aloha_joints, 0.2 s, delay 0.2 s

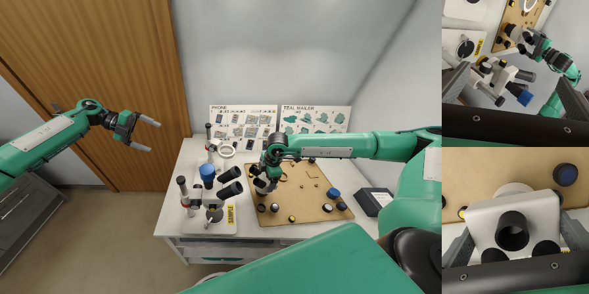R joints 86 70 -104 125 -102 77 156, 445 -335 136, 0 -1 -100, -98 17 0, 98. L joints 81 37 -78 76 -41 77 -151, 647 94 326, -29 -81 -50, 9 -55 83, 110. Torso joints 714. Base. Camera 137 -27 691, 70 -22 -68, -30 -95 0
[1.411, 0.645, -1.353, 1.323, -0.722, 1.346, -2.637, 1.00, 1.495, 1.225, -1.807, 2.181, -1.786, 1.339, 2.731, 0.89, 0.714, 0.000, 0.000, 0.000]

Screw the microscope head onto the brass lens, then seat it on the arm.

[1.410, 0.647, -1.353, 1.325, -0.722, 1.345, -2.638, 1.00, 1.509, 1.230, -1.802, 2.187, -1.769, 1.348, 2.287, 0.77, 0.715, 0.000, 0.000, 0.000]
